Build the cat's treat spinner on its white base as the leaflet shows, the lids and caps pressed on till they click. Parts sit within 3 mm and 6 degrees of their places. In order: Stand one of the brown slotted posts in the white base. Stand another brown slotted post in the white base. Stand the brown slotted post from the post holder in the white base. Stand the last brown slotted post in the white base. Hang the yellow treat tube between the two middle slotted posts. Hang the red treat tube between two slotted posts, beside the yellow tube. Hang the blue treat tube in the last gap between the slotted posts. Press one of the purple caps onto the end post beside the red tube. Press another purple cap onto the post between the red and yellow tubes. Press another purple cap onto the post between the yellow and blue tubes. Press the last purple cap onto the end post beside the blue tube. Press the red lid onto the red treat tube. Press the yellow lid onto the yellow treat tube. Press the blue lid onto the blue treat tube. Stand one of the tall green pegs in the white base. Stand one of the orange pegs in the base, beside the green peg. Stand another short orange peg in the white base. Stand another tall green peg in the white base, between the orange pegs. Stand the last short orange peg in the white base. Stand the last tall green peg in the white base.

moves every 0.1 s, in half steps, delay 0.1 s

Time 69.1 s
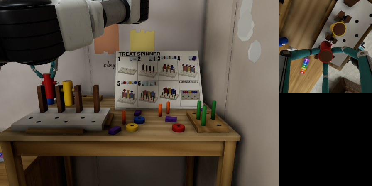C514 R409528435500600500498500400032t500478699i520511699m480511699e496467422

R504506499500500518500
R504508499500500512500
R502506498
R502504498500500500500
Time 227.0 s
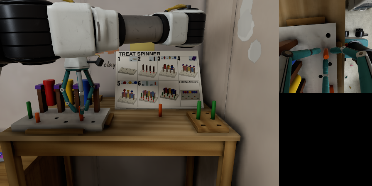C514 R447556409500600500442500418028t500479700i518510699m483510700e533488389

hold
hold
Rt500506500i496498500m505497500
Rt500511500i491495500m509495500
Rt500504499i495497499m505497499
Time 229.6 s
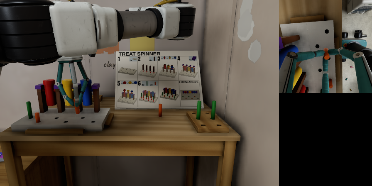C514 R443549408506600500442503418009t500491699i511507699m491505699e526481399

R435512489500500486500m514494495
R453524492500500488500
R475528493499500492500
R491520495
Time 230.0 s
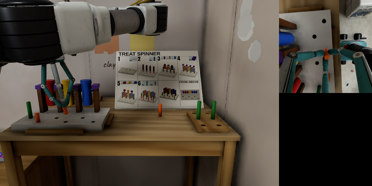C514 R432551406516599500443509418009t500491699i511507699m491505699e507478417

R497510496
hold
hold
hold
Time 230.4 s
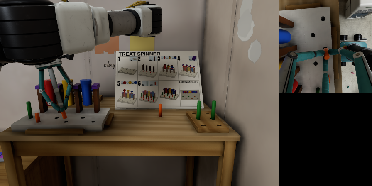C514 R432553406517599499443509418009t500491699i511507699m491505699e507479417

R498500500
R500504502498500500500
R500508502496502501500
R499512504
R500512502496502501500
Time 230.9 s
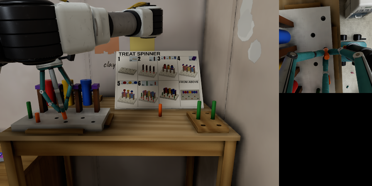C514 R432554406517599498443508418009t500491699i511507699m491505699e507480417

R500510500
R498508500
R494506499
R494502499502500502500
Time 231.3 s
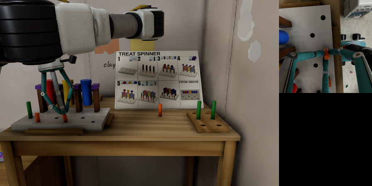C514 R432556407516599496442506419009t500491699i511507699m491505699e508482417

R500500498500500512500
R510500497501500522500
R515504496501500526500
R514506498501500524500
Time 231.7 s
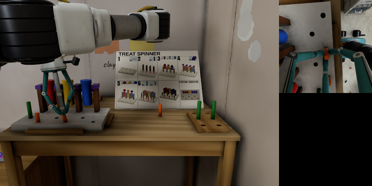C514 R432557407508600496442502419009t500491699i511507699m491505699e513484413

R508508499500500516500
R502510498e526506469
R498510498e512500485
R496512497e505504493
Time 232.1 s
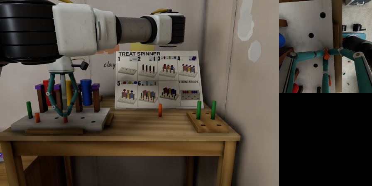C514 R434559407498600496442496419009t500491699i511507699m491505699e523487404

R498512498
R498512498t500508497i485493494m514495494
R498512500
hold
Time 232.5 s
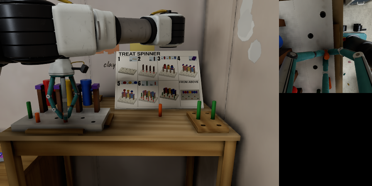C514 R434561406498600496442496419009t500491699i511507699m491505699e523488404

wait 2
R498500498t500504499i491496497m508497497
R498496498t500501500i498499500m501499500
Rt500499500i501500500m499500500
R496494497t500498500i501501500m499501500
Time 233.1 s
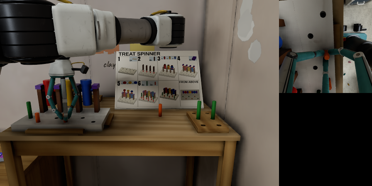C514 R434562406498600496442496419011t500490699i512508699m490506699e523489404

R496492497t500498500i502501500m499501500
R496488497t500498500i502501500m498501500
R498478500t500493500i505503500m495503500
R498468500t500492500i504502500m494503500
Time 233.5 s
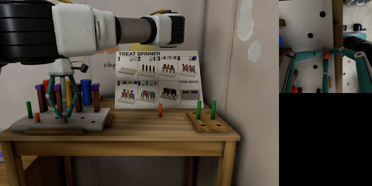C514 R433560406498600496442496419016t500488699i514509699m488507699e523488404

R498458500i502501500
R498454498
R496466497
hold
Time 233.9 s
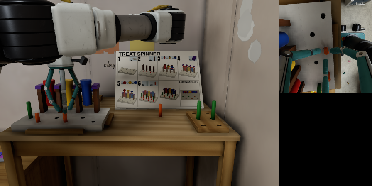C514 R434553407498600497442496419027t500480699i517510699m483510699e523485403

Rm499500500
R498498498
hold
R500496498
R512488500502500498500
R528480500
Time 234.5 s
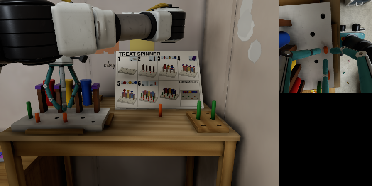C514 R434552406498600496442496419027t500480699i517510699m482510699e523484403

R552476501504500499500
R572476501504498497500
R594476504504500497500
R608476504505500495500
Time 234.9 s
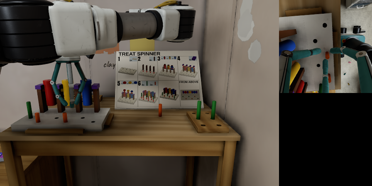C514 R442549407499600499442498418027t500480699i517510699m482510699e529484394

R620478506505500495500
R625480504507500495500
R624482506507500495500
R625484504507500495500
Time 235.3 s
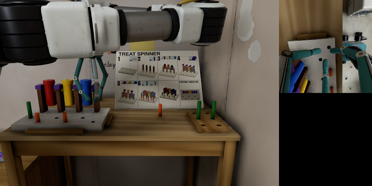C514 R463545409501600502442502418027t500480699i517510699m482510699e541487370

R624486506507500493500
R626486507
R626486507507500493500
R626488505
